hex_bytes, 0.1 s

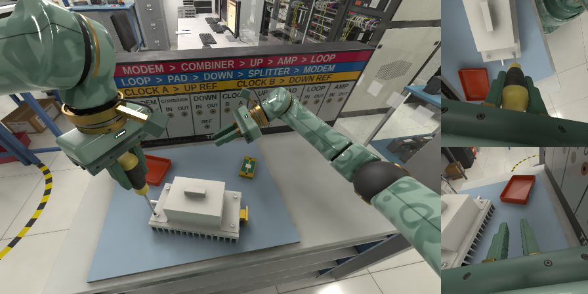R -7 363 409, -86 46 -19, -22 0 98, 20. L -160 266 200, 0 100 -2, -48 -1 -88, 29. Base. Head -7 44. Camera 491, 0 70 72, 100 0 0

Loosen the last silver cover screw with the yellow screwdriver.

800800800800800800D23800800800806809AB6FFF800800800800800
